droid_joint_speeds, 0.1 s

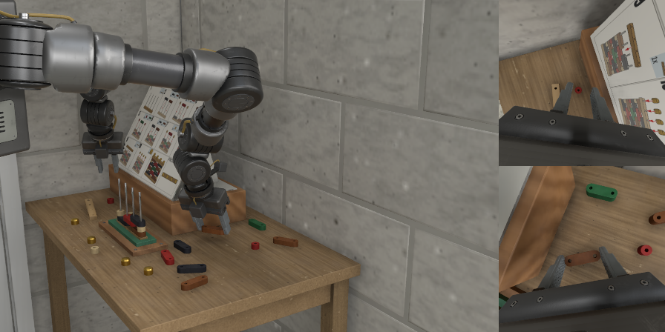R joints 81 34 -123 96 -33 -32 -46, 588 -249 36, 47 7 -88, 15 -99 0, 64. L joints 89 7 -121 71 -66 -19 12, 660 179 107, 38 27 -88, 57 -82 0, 34. Torso joints 775. Camera -582 -1118 589, 81 53 -26, 54 -84 -1

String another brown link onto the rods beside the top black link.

[0.35, -0.20, 0.09, 0.58, -0.87, -0.22, 1.29, 0.52, 0.00, 0.00, 0.00, -0.02, 0.01, 0.01, -0.01, 0.69, 0.000]
